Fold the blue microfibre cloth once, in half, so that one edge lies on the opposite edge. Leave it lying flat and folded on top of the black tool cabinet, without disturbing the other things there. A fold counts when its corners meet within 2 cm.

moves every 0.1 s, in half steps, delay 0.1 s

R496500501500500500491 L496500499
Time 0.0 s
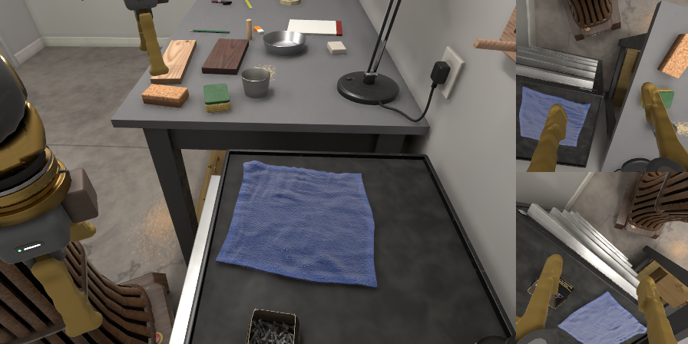C542 R447583297499600500460499592100e402472326 L446565394500600501460499592100e375479412

R506502507500504500500
R518506520500510500473
R540516544500518500500
R564528569499530498468e562546542
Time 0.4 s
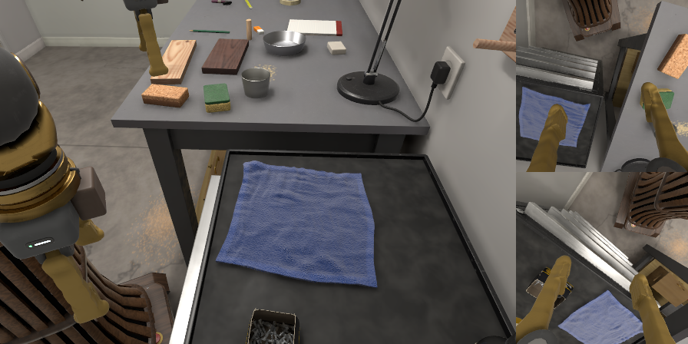C542 R450584300498600500465499594070e403474329 L446565394500600500460499592100e376479412

R580540587499536498500e572550533
R589548595499542498468e582554522
R587556595501542498500e588560516
R586564593501544498485e591574527
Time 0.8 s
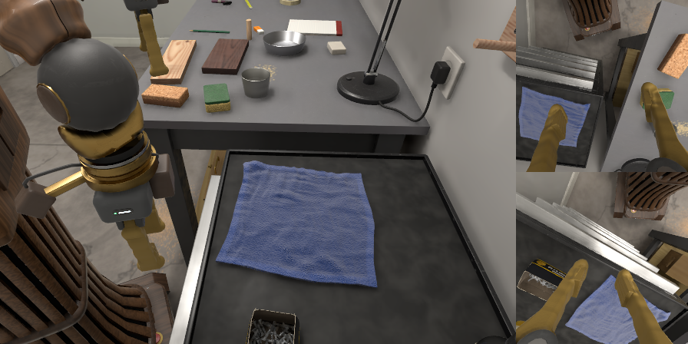C542 R464591315498600499486501599028e412480333 L446565394500600500460499592100e375479412

R577576584501542498500e594584529 L496498499
R565590572501542498500e593596533
R547588553501536498500
R526574530501528498500
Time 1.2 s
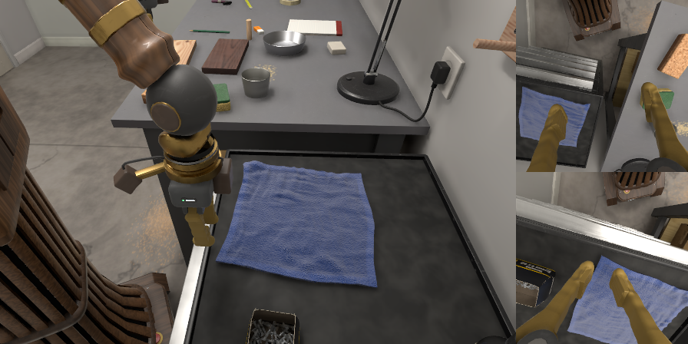C542 R476605328498600499509501600024e425491337 L446565394500600500460500592100e375479412

R512548513
R501524502501508498500
hold
hold
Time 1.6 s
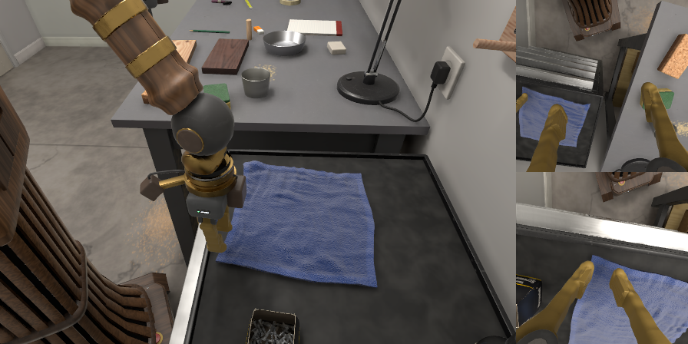C542 R478612330499600500517500599024e428496337 L446565394500600500460500592100e375479412

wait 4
R495496497
hold
hold
hold
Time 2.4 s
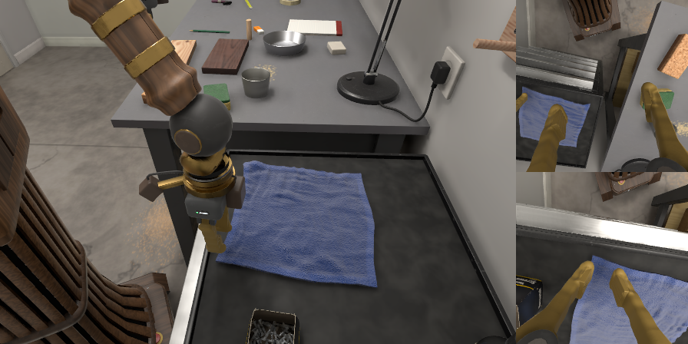C542 R478611330500600500517500599024e428495337 L446565394500600500460499592100e376479412

hold
R499512498
R505534496
R507554496
R508562493499500498500
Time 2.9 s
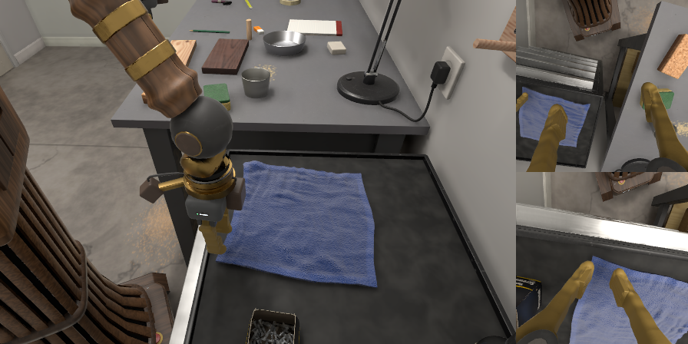C542 R478614330500600500517500599024e431498337 L446565394500600500460500592100e375479412

R507556494
R503542495
R501526498
R499518496
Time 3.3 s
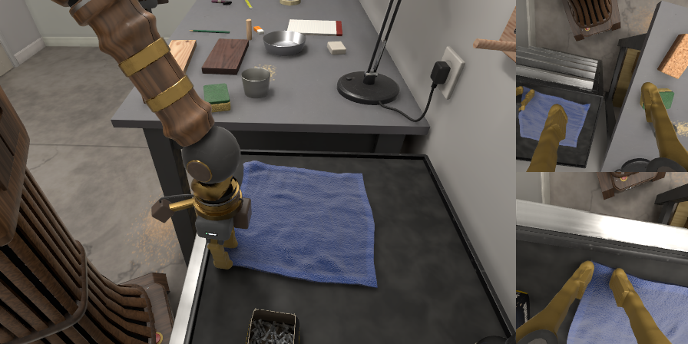C542 R480622329500600500517500599023e435503336 L446565394500600500460500592100e375479412

R499512496
R499508496
R499506496
R497506497500500500500
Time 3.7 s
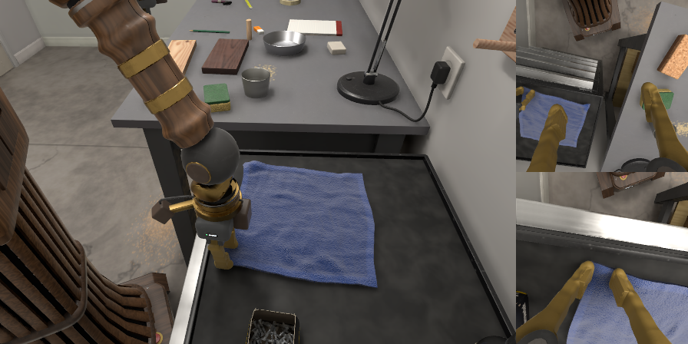C542 R480622329500600500517500599023e435503335 L446565394500600500460500592100e376479412

hold
hold
R498506499500500500494
R498506501
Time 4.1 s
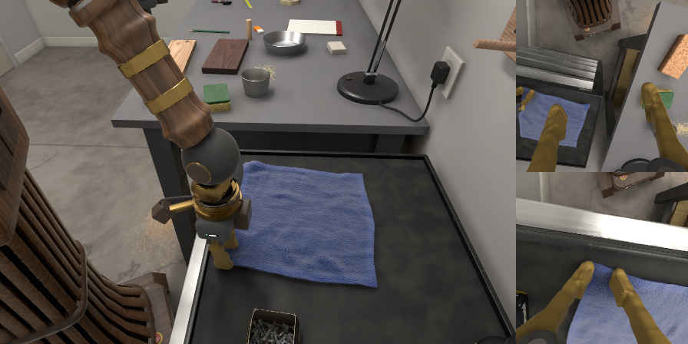C542 R480622329501600500516500599024e435503335 L446565394500600500460500592100e376479412

R499506502500500500490
R497504503
R497504505500500500496
R498506507
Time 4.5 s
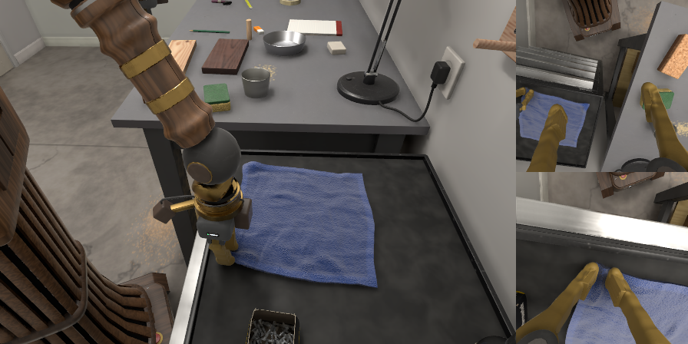C542 R480622330501600500516499599009e435503336 L446565394500600500460500592100e376479412

R498504507500500500495
R498506507
R497504505
hold
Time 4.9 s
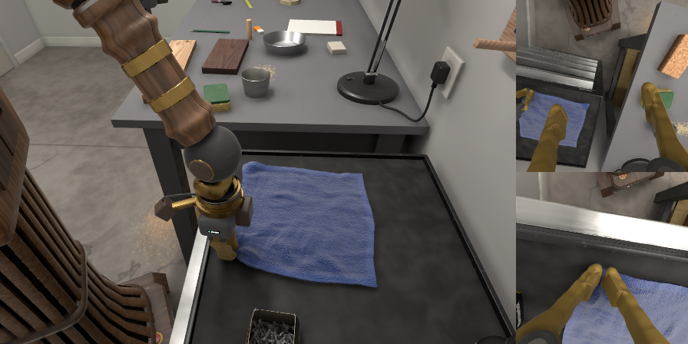C542 R481623331501600500516500599002e435503336 L446565394500600500460500592100e376479412

hold
hold
hold
R495496506
R497484511
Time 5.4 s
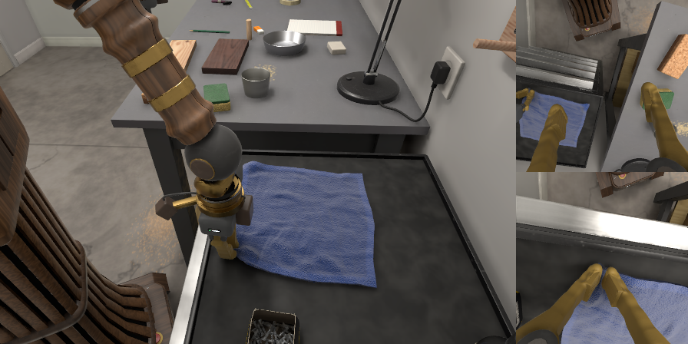C542 R481623331501600500516500599002e435503337 L446565394500600500460500592100e376479412

R499462523
R501438537
R500422556e473488527
R502420577e476488518
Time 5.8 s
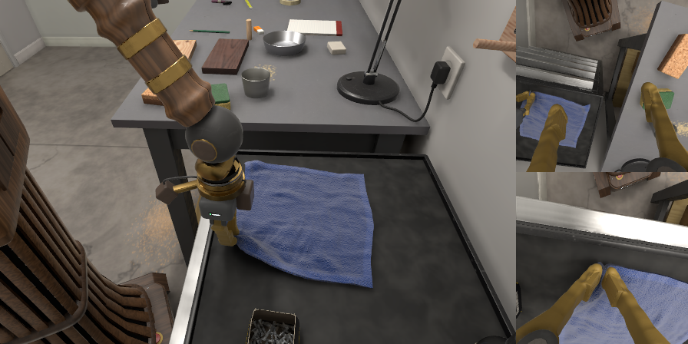C542 R481615337501600500516500599002e429499340 L446565394500600500460499592100e376479412

R503432595501500502500e490498509
R506448605e503514512
R506470613e519534515
R506492617500500500500e532552518
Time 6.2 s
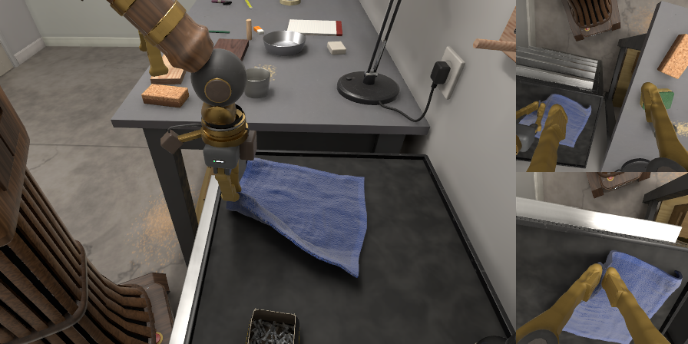C542 R482605354500600500516500599002e425496342 L446565394500600500460499592100e375479412

R505516615e545572518
R505532609e549586523
R503540593e550592523
R501542575e544590522
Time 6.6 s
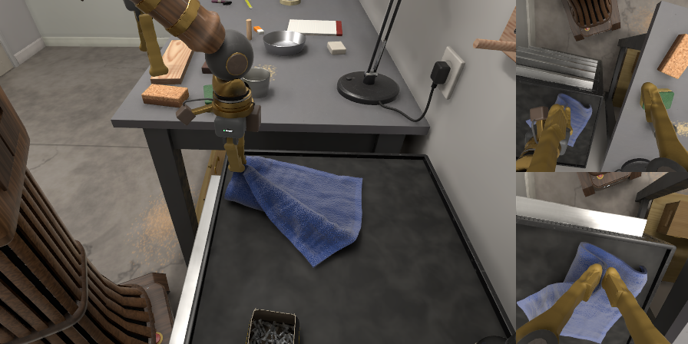C542 R484609373499600499516501599002e429504345 L446565394500600500460499592100e375479412

R499534552
R497524532
R496512516
R495504506
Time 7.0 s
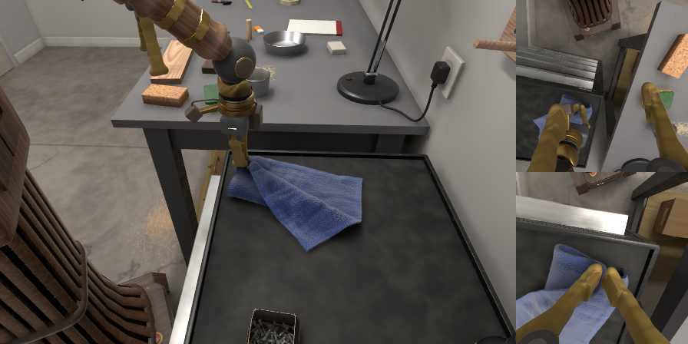C542 R484614380500600500516500599002e431509347 L446565394500600500460500592100e375479412

hold
hold
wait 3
R494500485
R489502470
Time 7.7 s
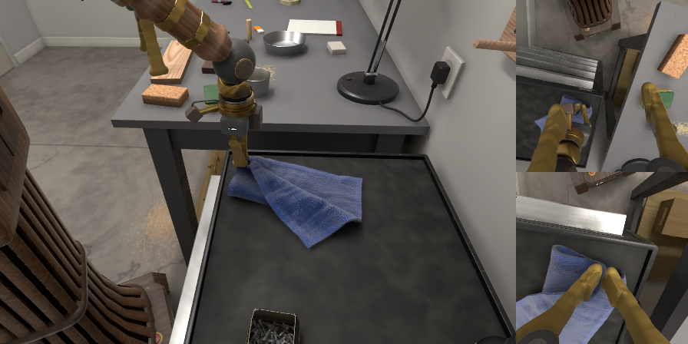C542 R484615380500600500516500599002e431510347 L446565394500600500460500592100e375479412

R487508456
R486516452
R487522456
R487526462
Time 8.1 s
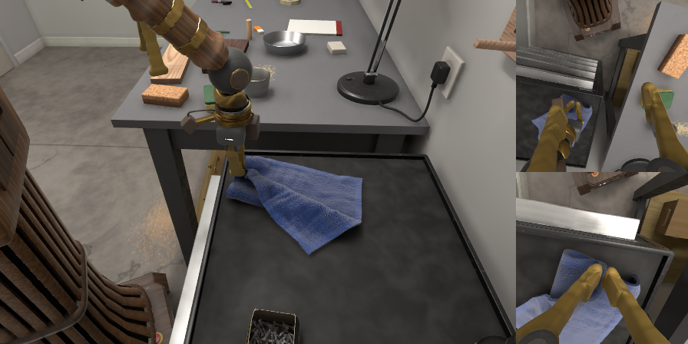C542 R483617373500600500516500599002e432507344 L446565394500600500460500592100e375479412

R489524470
R491520478
R491514478
R490508474
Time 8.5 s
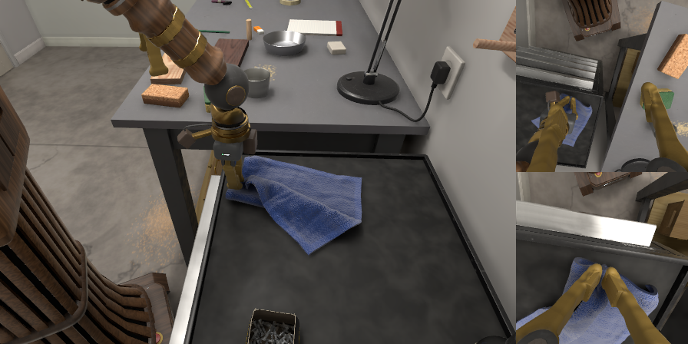C542 R482621369500600500516500599002e434508343 L446565394500600500460500592100e375479412

R488504468
R487502464
R488502466
R489502470
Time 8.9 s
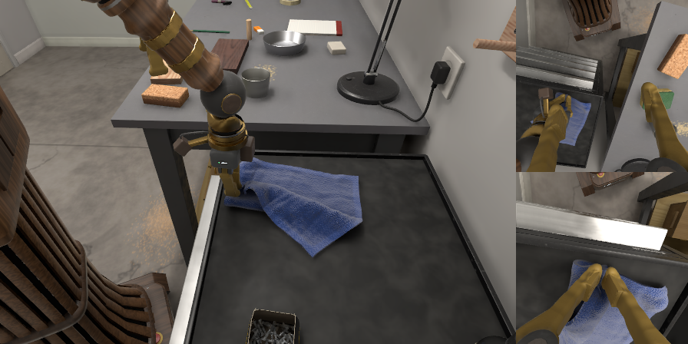C542 R480621364500600500516500599003e434506340 L446565394500600500460500592100e375479412

R491502478
hold
hold
hold
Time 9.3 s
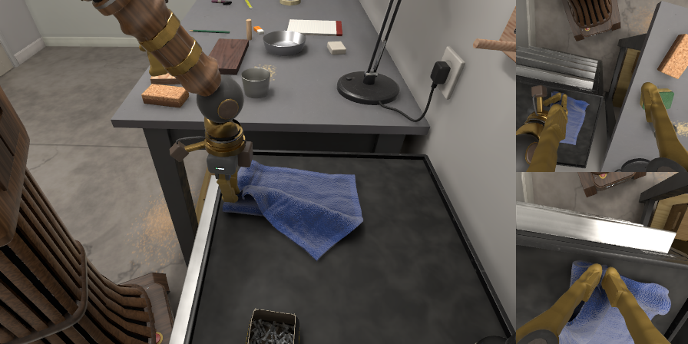C542 R480621362500600500516500599003e434505339 L446565394500600500460500592100e375479412

hold
R498492499
R498482501
R498464509
R502452520
R506452536
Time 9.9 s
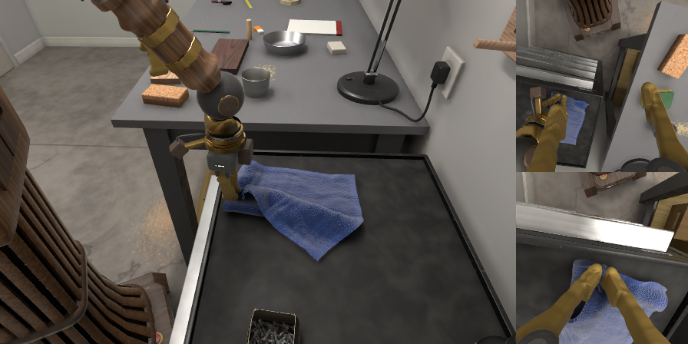C542 R480618362500600500516500599002e433502339 L446565394500600500460499592100e375479412

R508462550498502501500
R511482557
R511498557
R507508546
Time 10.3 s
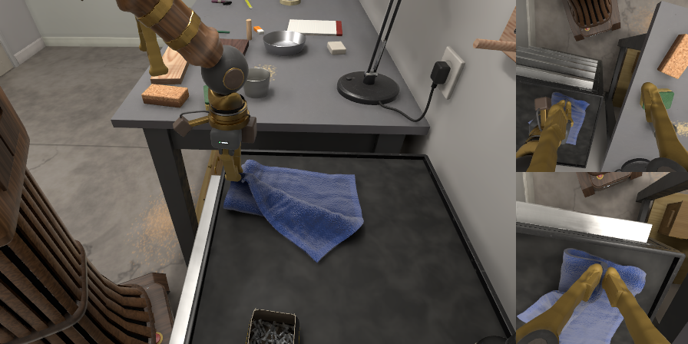C542 R482612370499600499517501599002e431504343 L446565394500600500460499592100e375479412

R505510532
R501508516502500499500
hold
hold
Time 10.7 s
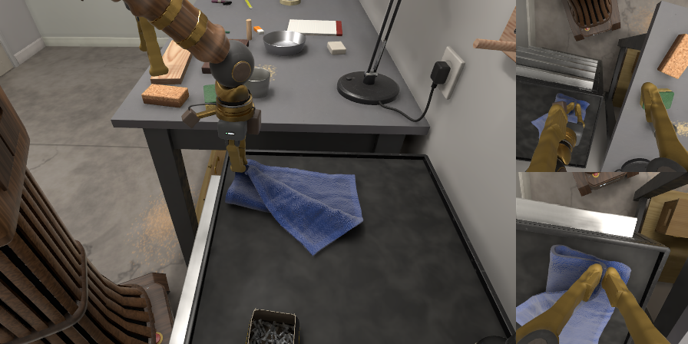C542 R484614376499600499517501599002e431507346 L446565394500600500460499592100e375479412

hold
R497504505
R499512511
R498518513
R497520509502500499510
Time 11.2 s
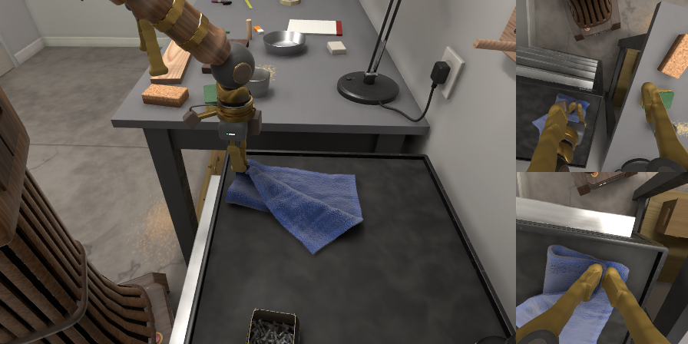C542 R484616377499600499517501599002e432510346 L446565394500600500460499592100e375479412

R498514509502500499509
R498506509502500499520
R498496515
R499488517499500498514e520540503
